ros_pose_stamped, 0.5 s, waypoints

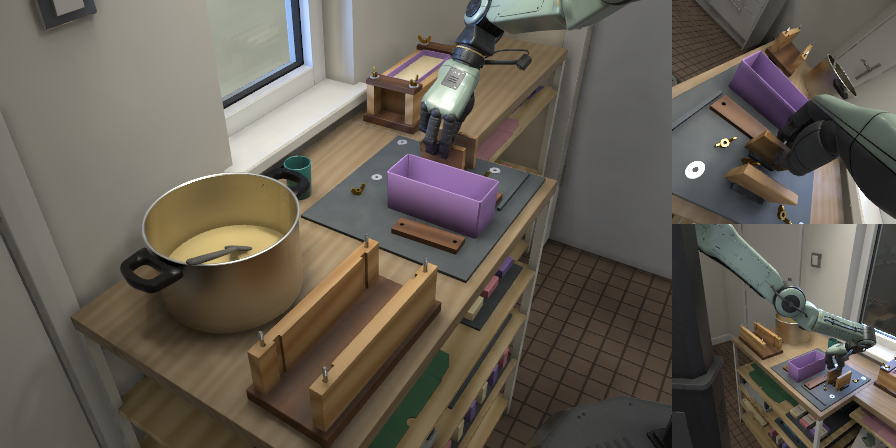R 315 -512 75, 9 -11 -99, 76 65 0, 6, tips 19 42 149, 30 68 150, 7 67 150, -14 50 69. Base. Camera 757 498 703, -17 -78 -60, -97 24 -4
pose: {position: {x: 0.3149, y: -0.5119, z: 0.0748}, orientation: {x: 0.417, y: 0.906, z: -0.029, w: 0.065}}
gripper: {position: 0.0059}
thumb: {thumb_x: 0.0188, thumb_y: 0.0425, thumb_z: 0.1486}
index: {index_x: 0.0298, index_y: 0.0675, index_z: 0.1498}
middle: {middle_x: 0.0069, middle_y: 0.0675, middle_z: 0.1502}
ring: {ring_x: -0.0138, ring_y: 0.0504, ring_z: 0.0690}
base: {forward: 0.0000, left: 0.0000, turn_left: 0.000}

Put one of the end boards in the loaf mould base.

pose: {position: {x: 0.3191, y: -0.5071, z: 0.1123}, orientation: {x: 0.418, y: 0.906, z: -0.030, w: 0.065}}
gripper: {position: 0.0000}
thumb: {thumb_x: 0.0226, thumb_y: 0.0715, thumb_z: 0.1369}
index: {index_x: 0.0277, index_y: 0.0542, index_z: 0.1443}
middle: {middle_x: 0.0066, middle_y: 0.0530, middle_z: 0.1432}
ring: {ring_x: -0.0138, ring_y: 0.0512, ring_z: 0.0679}
base: {forward: 0.0000, left: 0.0000, turn_left: -0.001}
